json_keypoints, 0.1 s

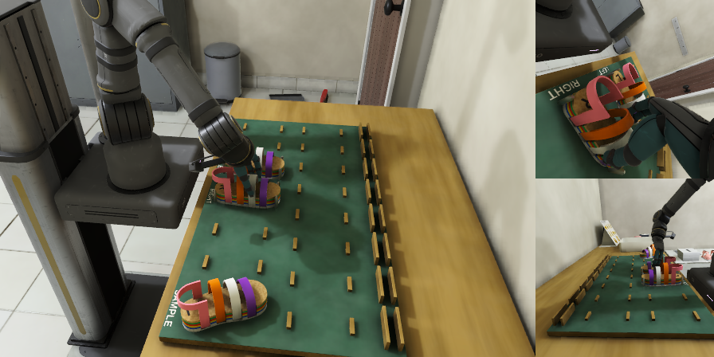R 344 -51 66, 28 -1 -96, 1 100 0, 52, tips 13 6 104, 19 72 105, 3 69 105. Base. Camera 448 -791 650, -8 79 -61, 99 10 1
{"arm": {"points": [310.7, -49.7, 181.1, 343.7, -86.6, 66.0, 344.3, -14.4, 65.7], "thumb": [12.6, 5.9, 104.3], "index": [19.1, 72.3, 105.4], "middle": [2.9, 69.3, 105.0]}, "base": [0.0, 0.0, 0.000]}

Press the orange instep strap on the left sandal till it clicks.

{"arm": {"points": [310.4, -49.8, 181.0, 343.5, -90.6, 66.0, 344.2, -10.7, 65.6], "thumb": [12.6, 2.9, 104.3], "index": [18.3, 75.8, 105.3], "middle": [3.7, 76.0, 104.9]}, "base": [-0.1, -0.1, 0.000]}
